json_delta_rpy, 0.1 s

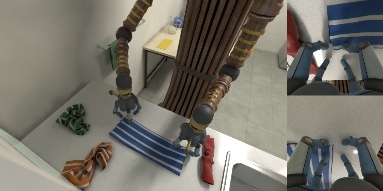R 579 -149 932, 0 -1 -100, -80 61 0, 66, tips 0 -43 179, 42 0 179, 0 43 179, -43 0 178. L 529 239 933, 0 0 -100, 80 -60 0, 65, tips 0 43 179, 43 0 179, 0 -42 179, -43 0 179. Camera 936 250 1701, -53 -40 -75, -61 79 0

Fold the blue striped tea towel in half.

{"right": {"position": {"x": 0.4, "y": 0.2, "z": -1.2}}, "left": {"position": {"x": -0.1, "y": 0.2, "z": -1.5}}}
